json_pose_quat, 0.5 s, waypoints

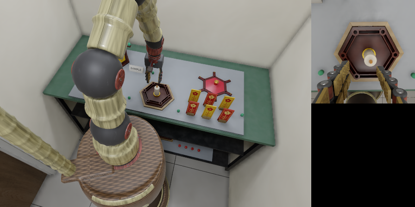R 439 -219 179, 0 0 -100, -39 -92 0, 50. Base. Camera -259 -82 1039, 52 -11 -84, -19 -98 2
{"arm": {"position": [0.439, -0.219, 0.179], "rotation": [0.001, 0.980, -0.199, 0.000], "gripper": 0.050}, "base": [0.000, 0.000, 0.000]}

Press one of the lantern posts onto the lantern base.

{"arm": {"position": [0.513, -0.047, 0.192], "rotation": [0.000, 0.980, -0.198, -0.003], "gripper": 0.031}}
